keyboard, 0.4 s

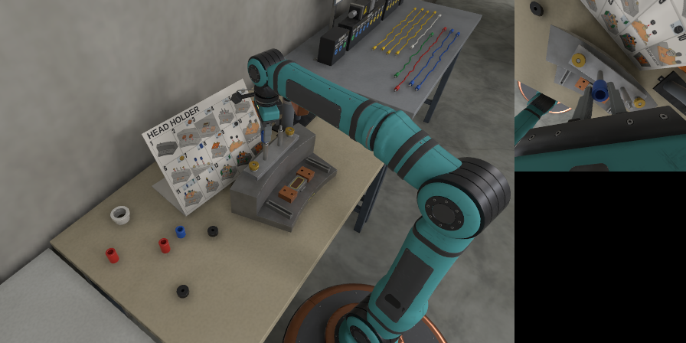R 29 710 846, 0 100 0, -24 0 97, 27. Base. Camera 949, 0 72 70, 100 -1 0

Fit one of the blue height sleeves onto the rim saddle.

> f21 x27
